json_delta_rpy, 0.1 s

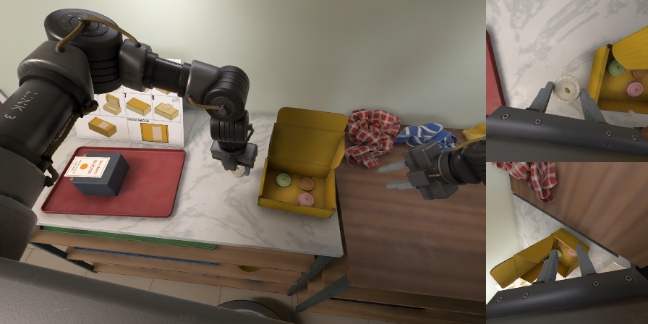R 511 -282 181, 34 39 -85, -66 -54 -51, 34. L 512 106 113, 17 -2 -99, -11 -99 0, 52. Base. Head 11 53. Camera 123 14 673, 59 11 -80, 19 -98 0

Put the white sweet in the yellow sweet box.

{"left": {"position": {"x": 0.8, "y": -24.0, "z": -2.3}, "rotation": {"roll": 0.0, "pitch": -0.2, "yaw": 1.3}, "grip": 0.40}}
